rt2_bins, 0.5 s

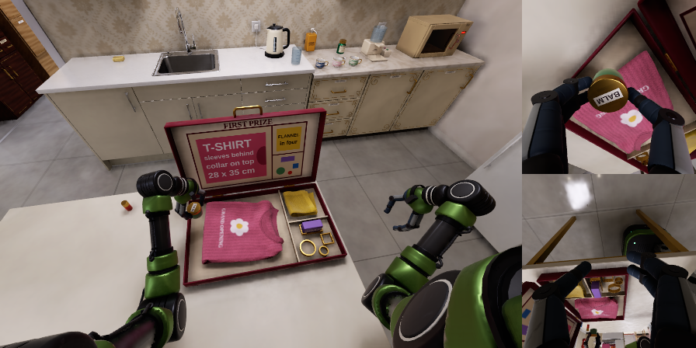R 428 -522 157, -2 26 -97, -100 -7 0, 50, tips 0 -34 146, 12 33 147, -12 34 147. L 554 205 135, 1 0 -100, 70 -71 0, 45, tips 0 31 145, 12 -31 147, -12 -31 147. Base. Head -6 49. Camera 111 -9 819, 65 -6 -75, -10 -100 0

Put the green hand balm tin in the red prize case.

0 128 128 128 129 128 128 154 128 128 128 128 128 128 128 128 128 95 51 129 129 128 83 194 128 128 128 128 128 128 128 128 128 128 128 128 128 128
